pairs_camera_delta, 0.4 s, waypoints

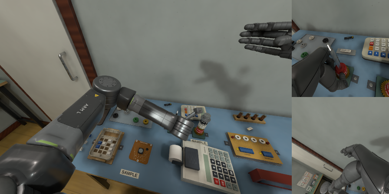R 264 -143 250, -98 -7 16, 17 -64 75, 96, tips 15 -12 123, 21 106 124, 4 106 125, -13 107 122, -28 104 102. L 159 153 614, 36 56 74, 49 56 -66, 18, tips 18 -24 106, 17 -69 107, 7 -44 64, -9 -41 57, -21 -41 51. Camera 567, -2 -76 -65

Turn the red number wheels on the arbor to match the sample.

R: position x=+0 y=+0 z=+0 rotation rx=+0.1 ry=+0.1 rz=+0.0 | L: position x=+0 y=-1 z=+0 rotation rx=-0.2 ry=-7.1 rz=-6.0 grip=-15 thumb thumb_x=+0 thumb_y=-6 thumb_z=-2 index index_x=+1 index_y=+6 index_z=-2 middle middle_x=+0 middle_y=+0 middle_z=-1 ring ring_x=-1 ring_y=-3 ring_z=-2 little little_x=+0 little_y=-1 little_z=+0
